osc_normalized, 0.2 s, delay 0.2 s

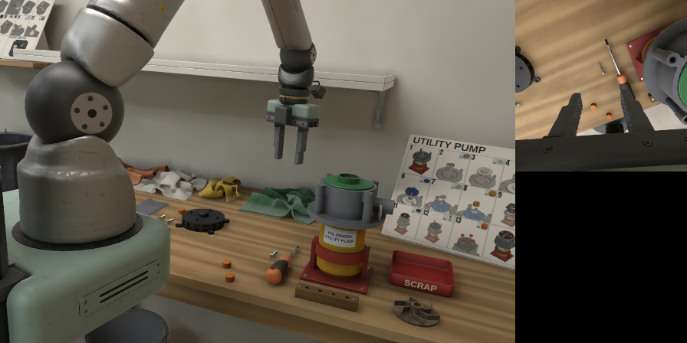R 544 -61 239, 0 1 -100, -16 -99 -1, 46. Base. Camera -325 -480 448, 84 48 -25, 51 -86 7

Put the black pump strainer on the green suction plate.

[0.035, 0.295, -0.154, -0.003, 0.002, 0.157, 0.16, 0.000, 0.000, 0.000]
